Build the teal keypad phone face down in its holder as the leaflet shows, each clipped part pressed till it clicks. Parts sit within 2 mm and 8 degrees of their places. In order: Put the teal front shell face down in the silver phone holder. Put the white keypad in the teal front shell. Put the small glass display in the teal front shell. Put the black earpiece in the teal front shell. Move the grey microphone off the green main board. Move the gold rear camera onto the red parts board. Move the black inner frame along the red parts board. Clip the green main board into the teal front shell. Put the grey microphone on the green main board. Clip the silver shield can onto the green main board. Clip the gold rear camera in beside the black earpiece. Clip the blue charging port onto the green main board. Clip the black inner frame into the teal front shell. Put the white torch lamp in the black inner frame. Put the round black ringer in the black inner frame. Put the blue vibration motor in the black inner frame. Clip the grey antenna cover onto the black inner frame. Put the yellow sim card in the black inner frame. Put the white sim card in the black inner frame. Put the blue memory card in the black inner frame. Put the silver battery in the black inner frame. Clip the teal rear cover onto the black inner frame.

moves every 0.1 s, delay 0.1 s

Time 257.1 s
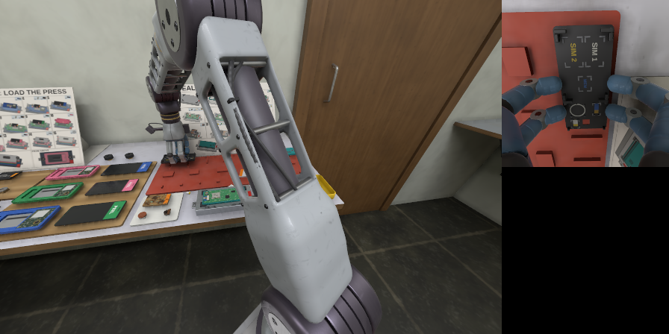C534 R436585395500600500482500598046t518469633i518531632m482531632r482469632e491493324 E459534

R517485483i500486495m500486495r500514495
R529488471
R538493461
R544497455
R547499453
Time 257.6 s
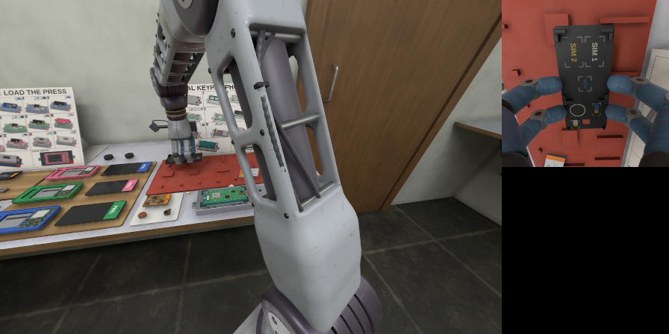C534 R448580382499600501482499598046t518469633i518531632m482531632r482469632e500485314 E459534

R547500453
R547500453
R546500453
R546500453499501499500
R543500457
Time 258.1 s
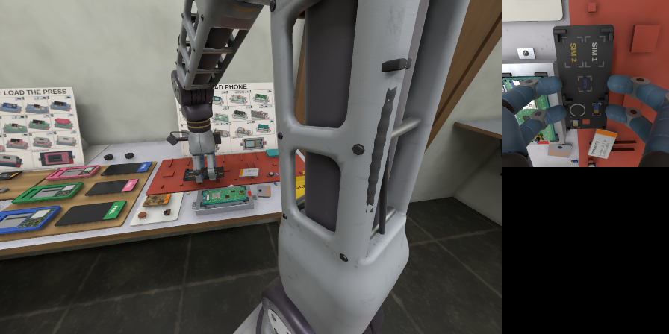C534 R472580358499600501482499598046t518469633i518531632m482531632r482469632e518475291 E459534

R538501462
R529504471
R519508481
R509508491
R503505497
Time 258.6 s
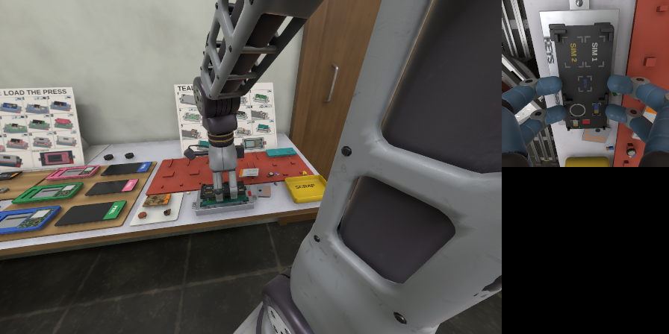C534 R487582343500600500483499599046t518469633i518531632m482531632r482469632e530473273 E459534

hold
hold
hold
R500501500
R500504500
R500506500
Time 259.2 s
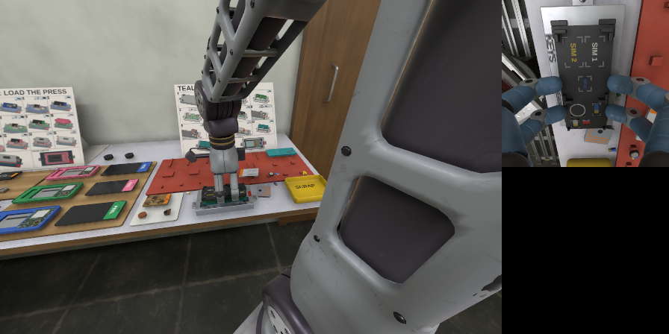C534 R487583343500600500483500599046t518469633i518531632m482531632r482469632e530473273 E459534

R500506500
R500504500
R500503500
hold
hold
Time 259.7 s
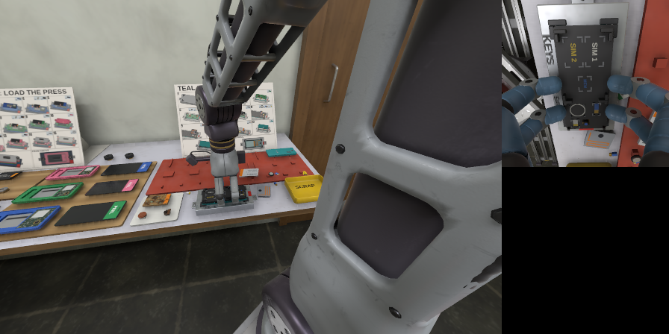C534 R487585343500600500483500598046t518469633i518531632m482531632r482469632e529473275 E459534

R500502500
R500504500
R500506500
R500508500
R500509500
R500510500
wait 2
R500505500
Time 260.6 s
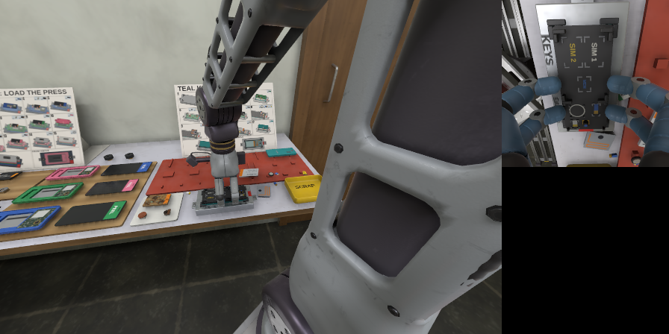C534 R487586343500600500483500598046t518468632i518530632m482530631r482469632e529473275 E459534

R500501500t500508498i500489497m500489497r500512497
R500500500t500503499i500496499m500496499r500504499
R500499500t500499501i500501500m500501500r500499502
R500496500t500498502i500502500m500502500
R500494500t500498503r500498503
R500495500t500498502i500504502m500504502r500497503
Rt500499500i500504503m500504503r500498501
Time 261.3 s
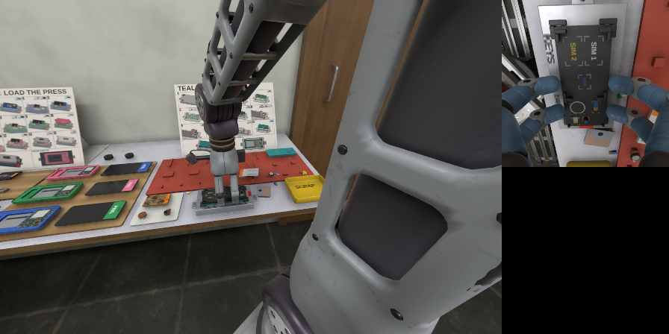C534 R487584343500600500483500599050t518466635i518532632m482532632r482467635e529473274 E459534

Rr500499499
Ri500501501m500501501
hold
R500497500r500499500
R500491500
R494486502498500501500
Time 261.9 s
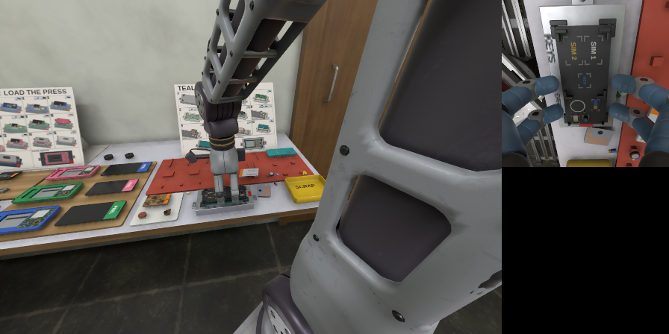C534 R487583343500600500483500599054t518465634i518535635m482535635r482466634e530473274 E459534

R484484506494500502500
R471487512489500503500
R459491517484500504500
R454496519482500505500
R457499518484500504500
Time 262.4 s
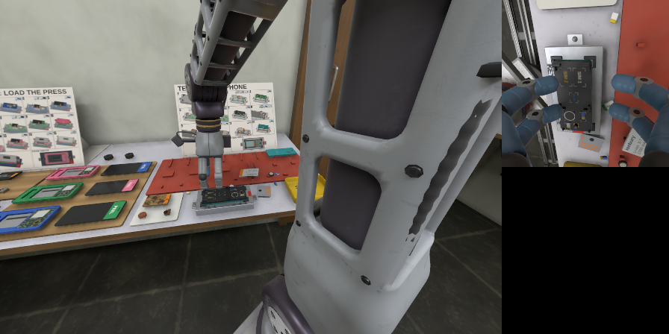C534 R474576348496598483482516597054t518465634i518535635m482535635r482465634e524473283 E459534

R466501514488500504500
R476501510492500503500
R486500506495500502500
R494500502
hold
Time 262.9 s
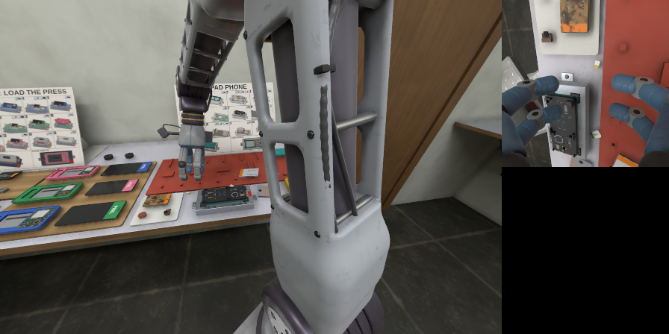C534 R461576352492594467481531593054t518465634i518535635m482535635r482465634e512477301 E459534

hold
hold
Rt500504503i500498502m500498502r500501502
Rt500520509i500495509m500495509r500505510
Rt500539510i500483518m500483518r500516518
Rt500553502i500479517m500479517r500521517
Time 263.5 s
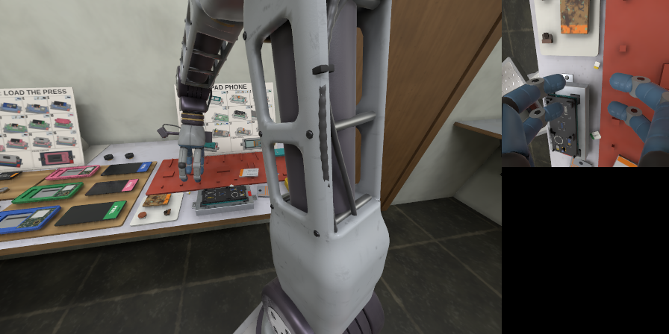C534 R461576352491594467481531593040t518477642i518533641m482534641r482466641e512478301 E459534

Rt500556486i500478510m500478510r500523510
Rr500516503
Rt500522487
Rt499509493i500487499m500495499r500505499
Rt495504495i500475491m500489491r500509492
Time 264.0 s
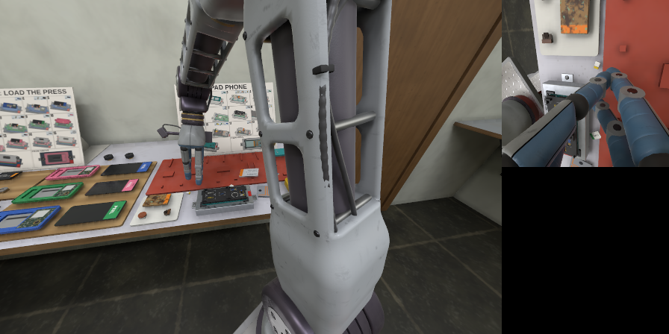C534 R461576352491594467481531593000t518523644i518532658m482511655r482489656e512478301 E459534

Rt488490500i500474475m500495476r500505475
Rt485478503i500481458m500499461r500501460
Rt488482501i500487460m500505461r500495461
Rt496491500m500505478r500496477
Rt497495499i500504493r500497492
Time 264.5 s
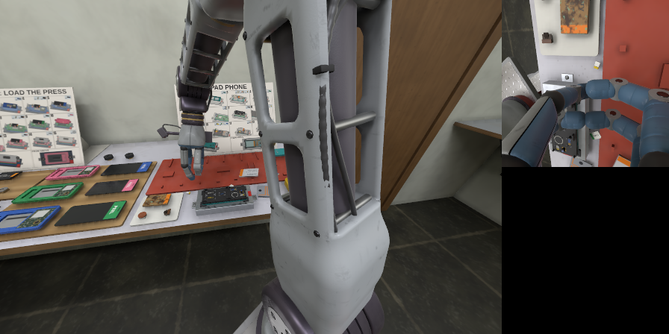C534 R461576352491594467481531593000t502502646i518510617m482507614r482492615e512478301 E459534

Rt498497500i500502497m500503497r500498496
Ri500501496m500501496
R497501500t500501500i500500496m500501497
R491502499
R486509498
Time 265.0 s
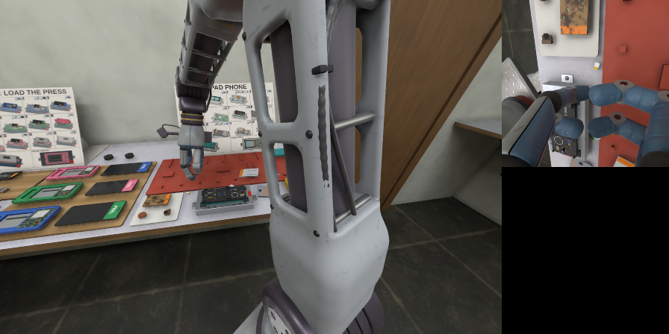C534 R460576352491594467481531593000t500500646i518512609m482511608r482489608e512478301 E459534

R485520498t500501501i500499499
R488526498t500500501
R494524499
R498515500
R500507500
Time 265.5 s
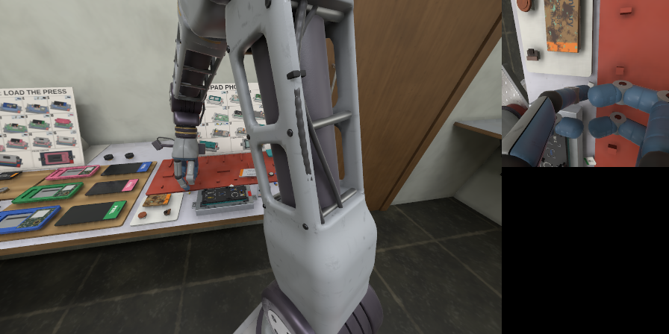C534 R455586352492594467481531593000t500500646i518511608m482511608r482489608e507480306 E459534

hold
hold
hold
R500501500
R500504500
R500505500
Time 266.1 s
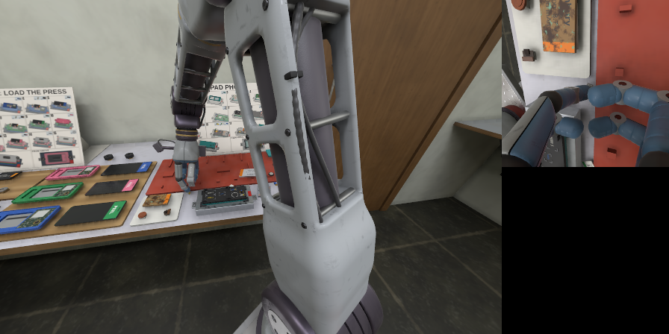C534 R455587352491594467481531593000t500500646i518511608m482511608r482489608e507480306 E459534

hold
R500502500
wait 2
R501502498
R502502495t500500501
R503502494
R503502494t499498502
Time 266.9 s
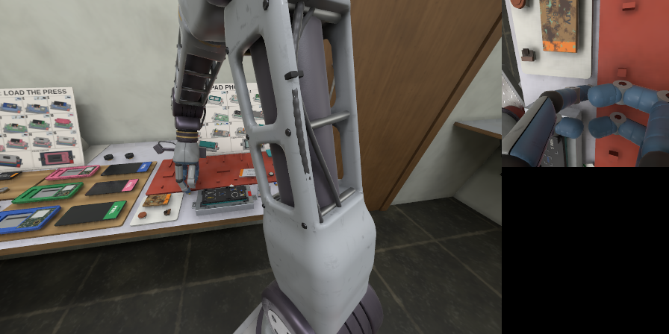C534 R455588351491594467481531593000t500502646i518511608m482511608r482489608e507480306 E459534

hold
R501502498t499497501
R500499499t500497501
R500493499t500497501
R500483500
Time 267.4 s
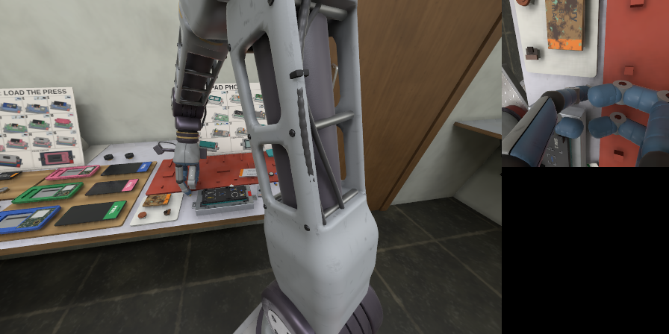C534 R456588349491594467481531593000t499499647i518511608m482511608r482489608e508479305 E459534

R500477500t501501499
R500482500
hold
hold
hold
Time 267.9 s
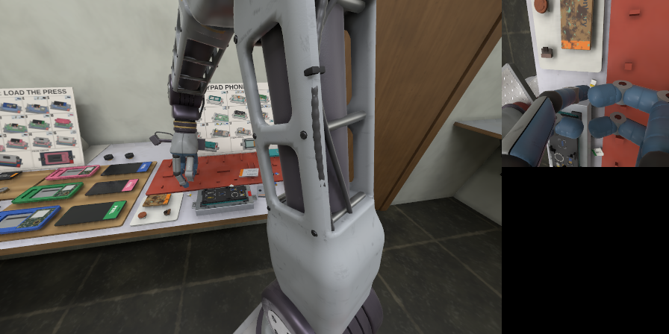C534 R456580349491594467481531593000t500500646i518511608m482511608r482489608e510478302 E459534

Rt501496502i500501504m500501504r500499504
Rt504479507i500509521m500509521r500490521
Rt510456507i500533537m500533537r500466537
Rt514440500i500549533m500549533r500450533
Rt512453495i500551515m500551515r500449515
Rt506475495m500532502
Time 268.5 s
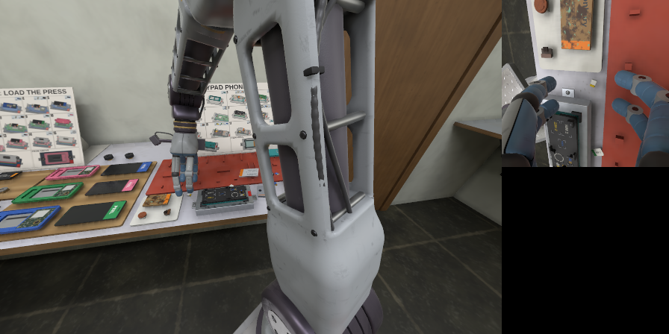C534 R456580349491594467481531593089t512446653i518551648m482551648r482449648e510478302 E459534

Rt504487495i500515498m500515498r500485498
Rm500505499r500495499
Rt502495498
hold
R499500500501501500500
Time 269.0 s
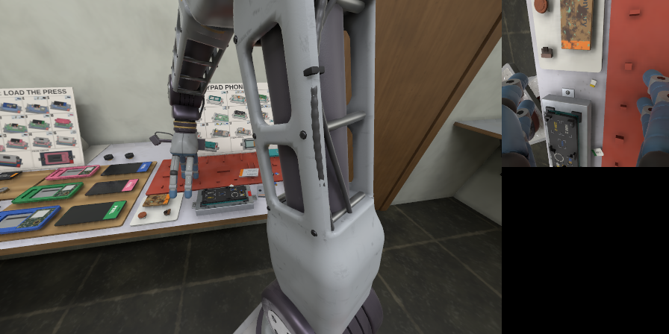C534 R456580349491594467481531593126t518426647i518574647m482574647r482426646e510478302 E459534

R498500500
R498500500502501501500
R498500500502502501500t500504500i500496500m500496500r500504500
R499500500502502501500t500507500i500493500m500493500r500507500
R499501500502502501500t500510500i500491500m500491500r500510500
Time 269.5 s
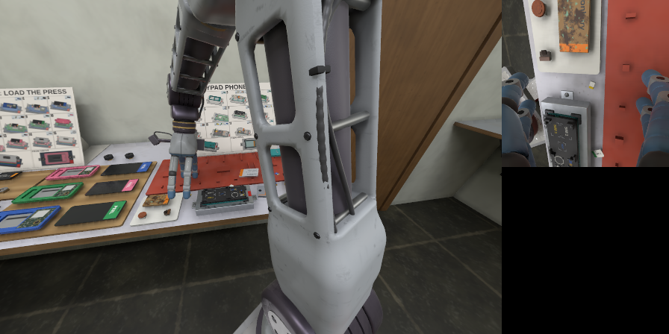C534 R455580349490595470483528594126t518428647i518571647m482571647r482429647e510478301 E459534

R499501500t500510500i500490500m500490500r500510500
R498500500502501501500t500509500i500490500m500490500r500510500
R498500500502502501500t500506500i500490500m500489500r500510500
R498500500503502501500t500505500i500489500m500489500r500511500
R498501500503502501500t500505500i500489500m500489500r500511500
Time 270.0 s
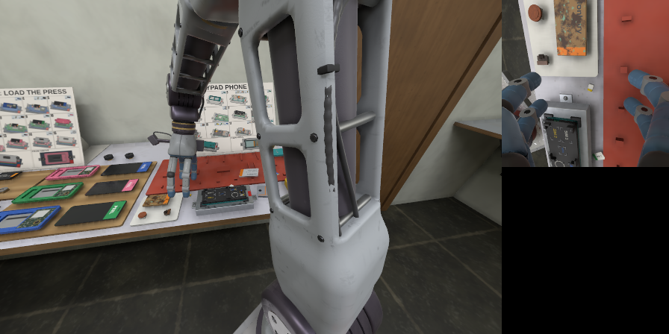C534 R454581349487596473485525596097t518442647i518556647m482555647r482445647e511477299 E459534

R498501499503502501500t500507499i500489498m500489497r500511497
R498501499503503501500t500508500i500489494m500489493r500511493
R498501500504503501500t500508500i500489490m500489489r500511489
R498501500504503501500t500508497i500490487m500490487r500510487
R498502499504503501500t500509493i500490489m500490490r500510490
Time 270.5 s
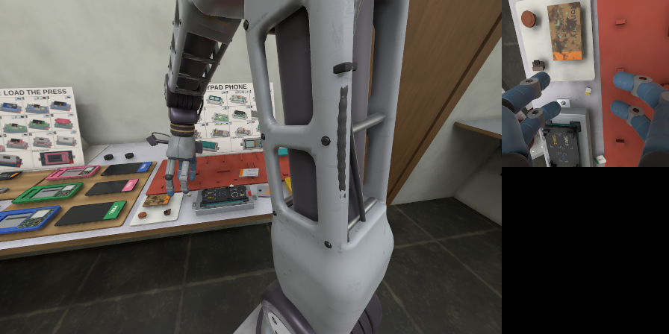C534 R453581350485597480489519598067t518454647i518537639m482536638r482464638e513476297 E459534

R498502499504503501500t500509490i500490494m500490495r500510495
R498502500504504501500t500509488i500490498m500490499r500510499
R499502500505504502500t500509491i500490500m500490500r500511500
R499502500505503502500t500509495i500489500m500489500r500511500
R499502499504503501500t500508498i500489500m500489500r500511500
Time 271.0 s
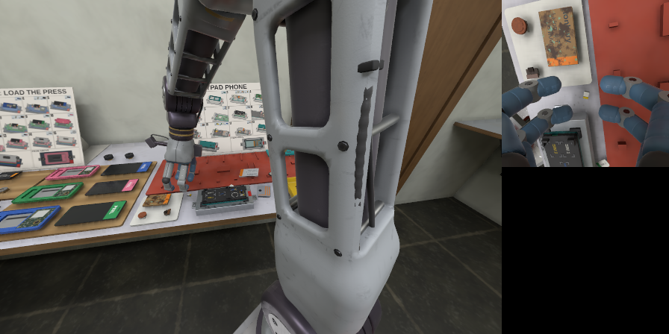C534 R452582349481597488495511599036t518469632i518522631m482521631r482479631e514476293 E459534

R499503499504503501500t500508499i500494500m500495500r500505500
R499503499504503501500t500508500i500495500m500496500r500504500
R499502500504503501500t500509500
R499503500504503501500
R499502500505503501500t500502499i500496498m500495498r500505498
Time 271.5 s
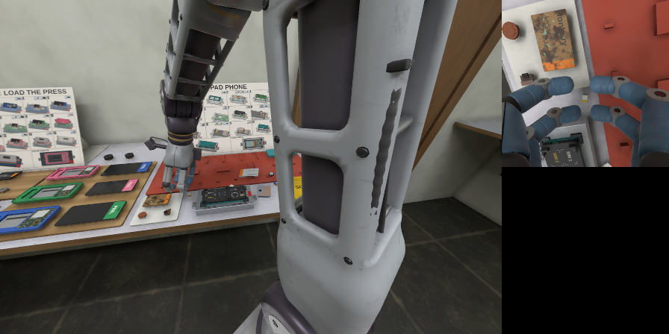C534 R451584350479598496500504600013t518483631i518512631m482513631r482487631e516475290 E459534

R500502499505504501500t500501500i500500499m500499500r500501500
R500503499504504501500t500504500i500501500
R499503499504503501500t500503499i500497499m500498499r500502499
R499503500504503500500t500503500i500501501m500501500r500499500
R500503499504503500500
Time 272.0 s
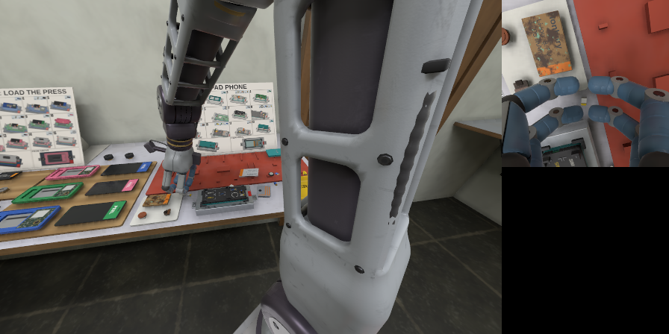C534 R451585349478597504506497600007t518487630i518510630m482510630r482490630e518474287 E459534

R500503500504503501500i500502501
R500503500504502501500i500501500
R500503499503502500500
R500502499502502500500
R500502500502502500500
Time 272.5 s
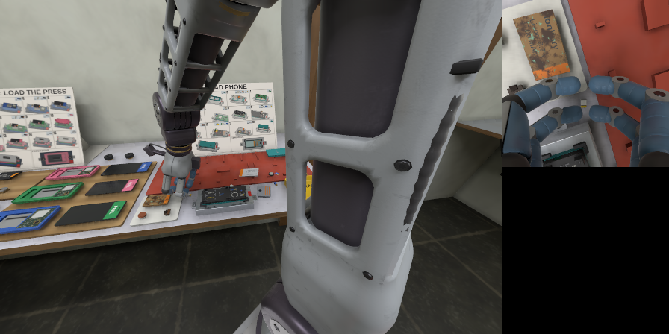C534 R451587349478597511510491599008t518488631i518512631m482511630r482489630e519474286 E459534

hold
R500502500
R500502500
R500503500
hold
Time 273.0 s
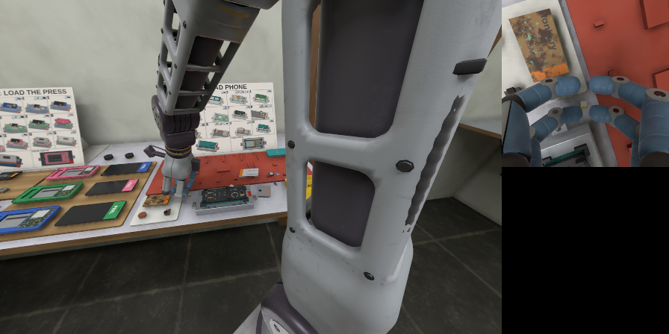C534 R451588350478597513512489599008t518488631i518512631m482511630r482489630e519474285 E459534

R500502500
R500502500
hold
hold
hold
R500502500501501502500
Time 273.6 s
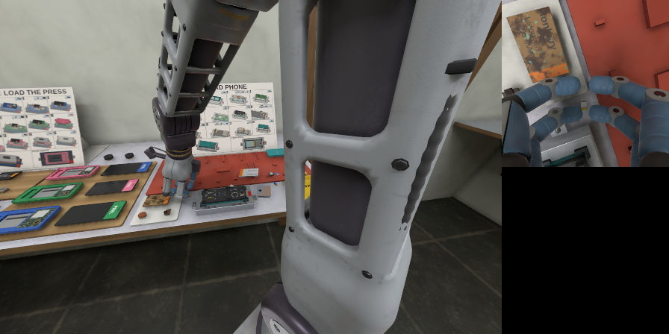C534 R451589350478597513512489599008t518488631i518512631m482511630r482489630e518474286 E459534

R500504500501502505500
R500506500501502506500
R500506500501502505500
R500506500
hold
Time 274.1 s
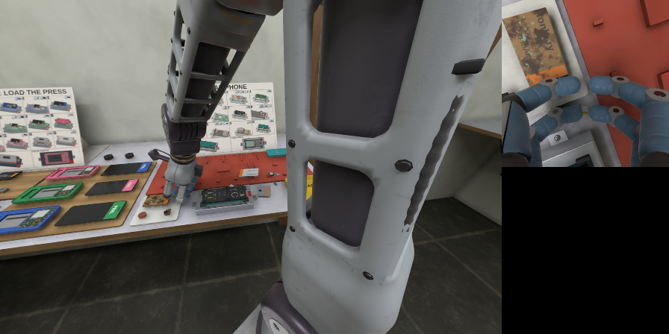C534 R451591350471595515515489598008t518488631i518512631m482511630r482489630e519474286 E459534

hold
hold
Rt500503500i500497500m500497500r500502500
Rt500505500i500495500m500495500r500505500
Rt500505500i500495500
Rt500505500i500495500m500498500r500502500
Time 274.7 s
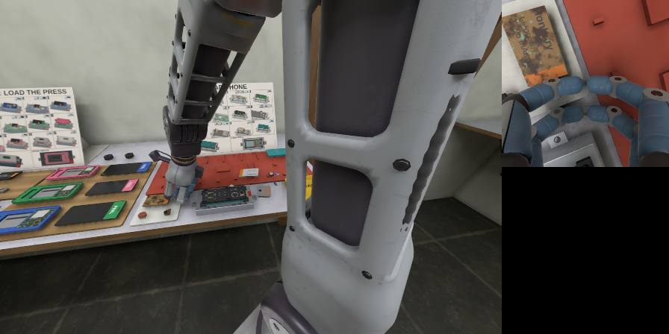C534 R451591350471594515515489598001t518492631i518509631m482509631r482491631e519474286 E459534

Rt500500499i500499499m500497498r500502499
Rt500501498i500496497m500494496r500505497
Rt500500498i500498497m500496497r500504497
Rt500502498i500496497m500494496r500506496
Rt500500499i500499500m500496498r500504498
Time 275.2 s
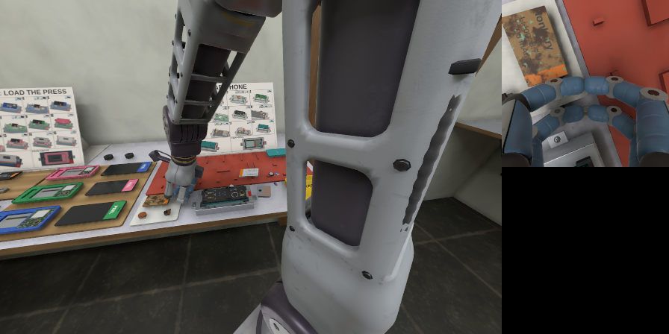C534 R451591350471594515515489598000t518493630i518506629m482509631r482491631e519474286 E459534

Ri500499500
R500499500
R500497500t500501500i500498499m500495498
R500493500t500503498i500495497m500492495r500507495
R500491500t500504498i500494496m500490494r500509494
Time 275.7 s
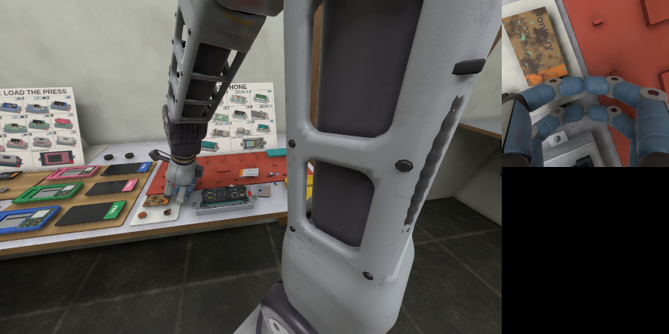C534 R451591350471594515515489598000t518492630i518506630m482509631r482491631e519474286 E459534

R500493500t500501500i500499499m500495497r500505497
R500497500m500496498r500504498
hold
Ri500499500
hold
R500497500
R500491500
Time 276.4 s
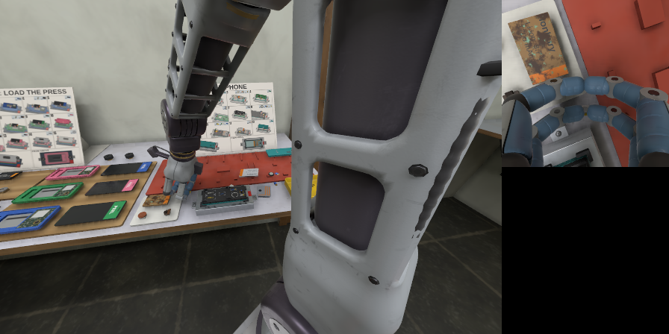C534 R451588350471594515515489598000t518493630i518506630m482509631r482491631e521474284 E459534

R504485499499498499500
R515480496499494498500
R530480493498490497500
R546484490498486496500
R557491488497482495500
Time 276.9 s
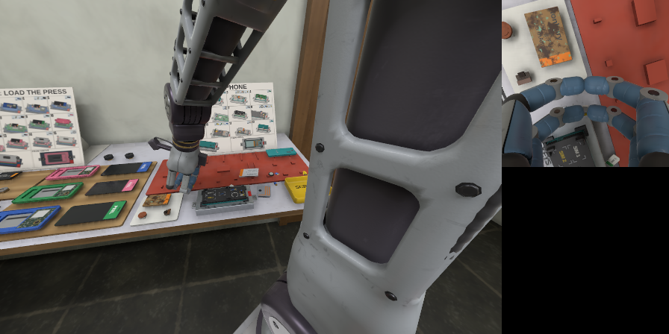C534 R457581348472595512508490599000t518493630i518506630m482509631r482491631e526473278 E459534

R562496486497480494500
R559500486497481493500
R552502488498484493500
R541504491498487495500
R527508494499492496500
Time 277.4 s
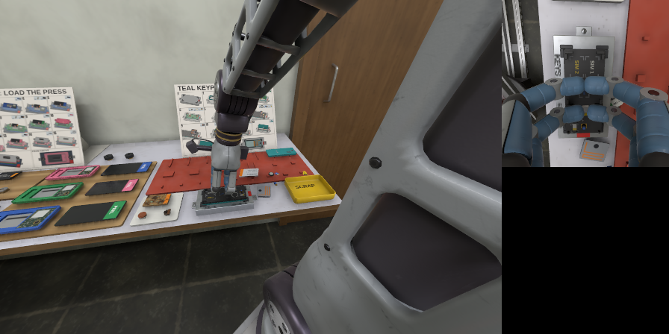C534 R485579341479598501476494597000t518493630i518506630m482509631r482491631e533474266 E459534

R515509496499496497500
R506506498500498498500
hold
hold
hold
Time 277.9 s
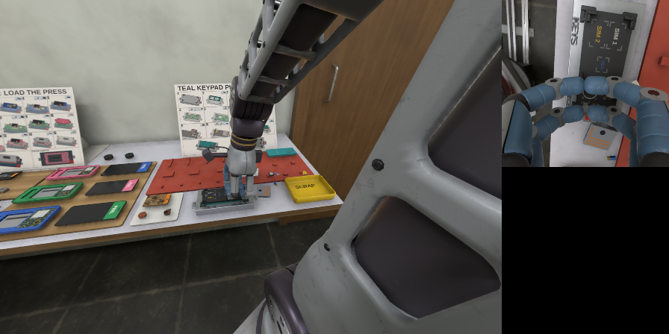C534 R493582340482598498468496595000t518493630i518506630m482509631r482491631e533474264 E459534

R500501500
R500503500
R500505500
R500506500
R500505500
hold
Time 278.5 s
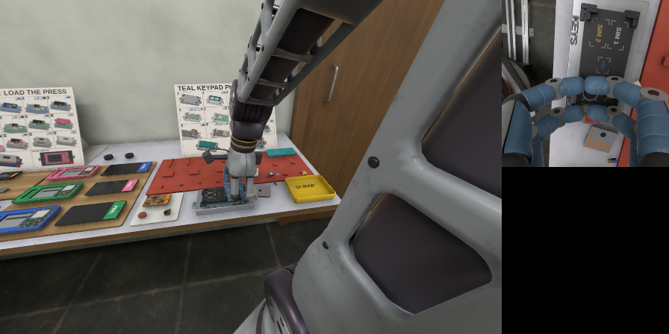C534 R493583340482598498468496595000t518493630i518506630m482509631r482491631e533474265 E459534

hold
R500501500m500496498
hold
Rt500499500i500500499m500498499r500503499
Rt500497500i500503500m500500499r500500499
Rt500496501i500505501m500502500r500498500
R500500500m500503500
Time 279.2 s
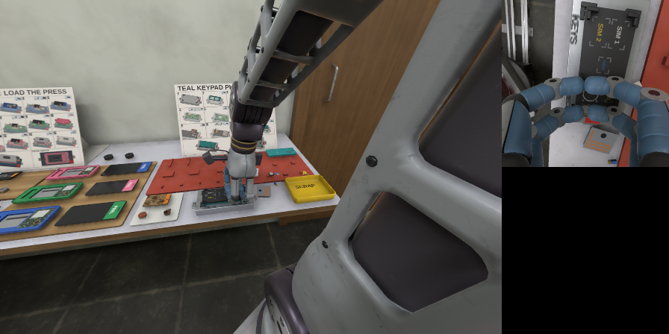C534 R493584340483598498468496595000t518492630i518507629m482509631r482490631e533474265 E459534

Ri500503501r500498500
Rt500499500m500503500
Rm500501500
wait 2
R501495501
R504491503
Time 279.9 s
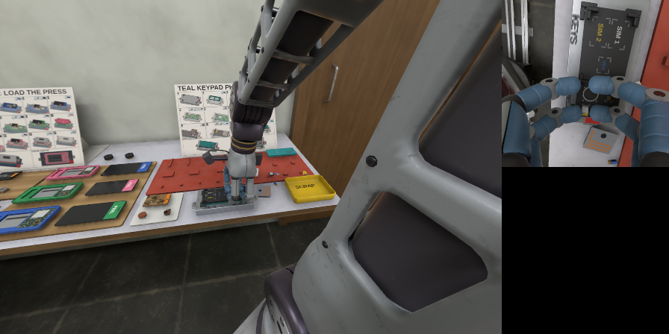C534 R493584340482598498468496595007t518488631i518512631m482512630r482488630e533473265 E459534

R512490511
R520494518
R524498524
R525499524
R520501519
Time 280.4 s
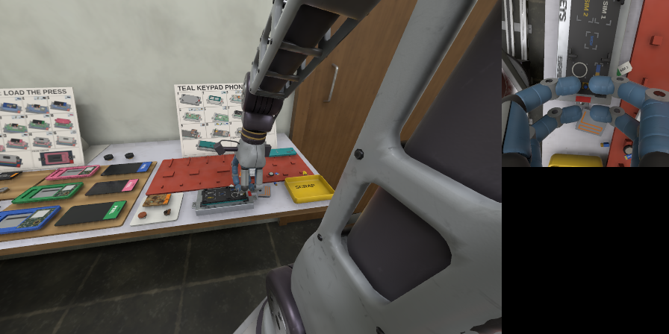C534 R500580346482598498468496595007t518488631i518512631m482512630r482488630e531473267 E459534

R514502513
R507502506
hold
hold
hold
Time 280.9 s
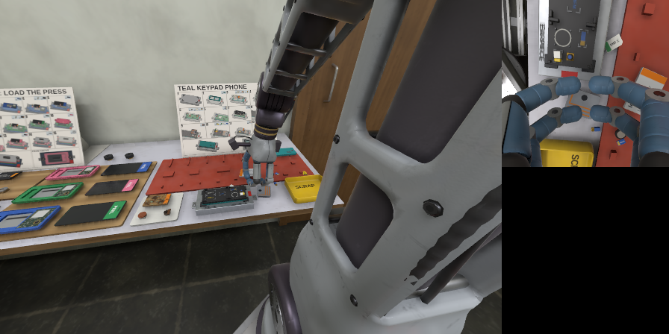C534 R506581352482598498468496595007t518488631i518512631m482512630r482488630e529473272 E459534

R498495498501493499500t500498500i500502500m500501500r500498500
R497491495501484498500m500502500
R495491490501472497500i500502500
R493496486500463496500m500501500
R492499484501458495500
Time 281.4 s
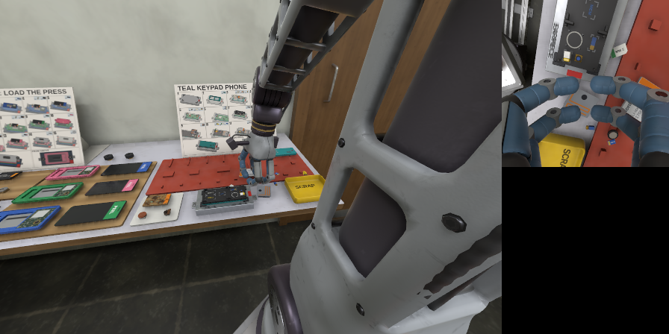C534 R505578350485599496450496586011t518486631i518513631m482514630r482487631e530473270 E459534

R492500485502458495500
R493500485503458495500
R493501485503457496500
R493501485504457497500
R493503485505458498500
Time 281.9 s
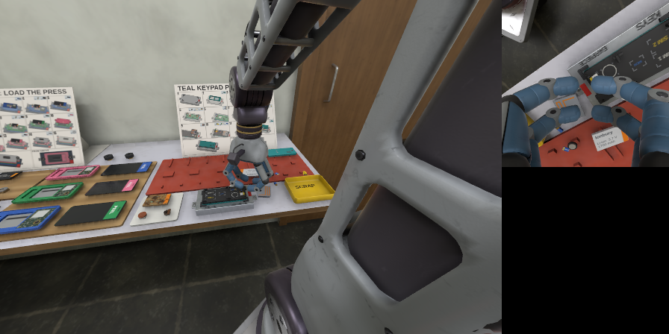C534 R502578342498600494404500529011t518486631i518514631m482514630r482486631e532473267 E459534

R494507486504462498500
R495510489503469499500
R497508494502482500500
hold
R500500500500499500500
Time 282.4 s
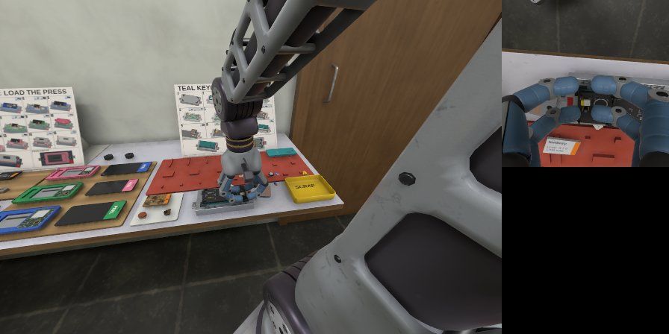C534 R499581336503600501404503472011t518486631i518514631m482514630r482486631e536474262 E459534

hold
R500500500
R500502500500501500500
R500504500501501501500
R500505500501501501500
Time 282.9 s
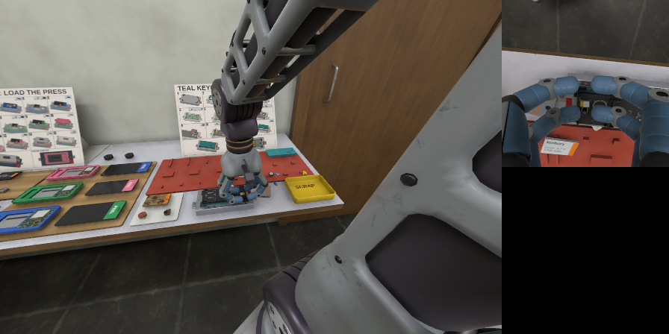C534 R499582336502600501404503472011t518486631i518514631m482514630r482486631e536474262 E459534

R500506500501501501500
R500507501
R500506501
R500503501
hold
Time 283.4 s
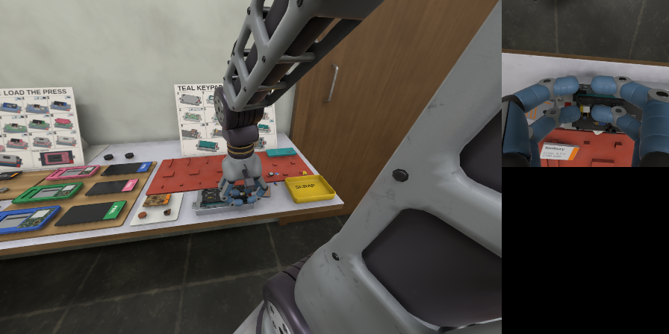C534 R499585337501600502404502472011t518486631i518514631m482514630r482486631e535474263 E459534

hold
Rt500504500i500496500m500497500r500503500
Rt500505500i500495500m500495500r500505500
Rt500505500i500495500r500505500
Rt500504500i500495500m500495500r500501500
Rt500503500i500495500m500500499r500500499
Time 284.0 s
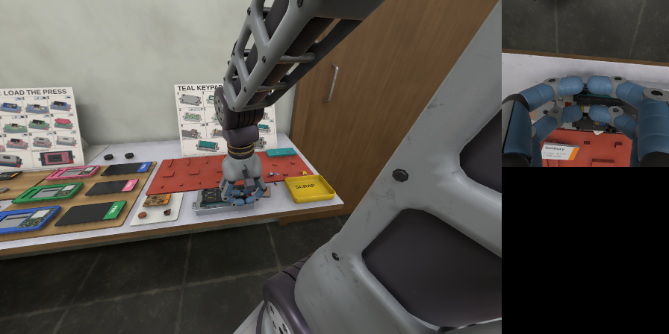C534 R499584337501600503404502472002t518492631i518509631m482511631r482489631e535474263 E459534

R500501500t500504500i500496500m500500499r500500499
Rt500500499i500498498m500497498r500504498
Ri500498497m500495498r500505498
hold
hold
R500498500i500498499
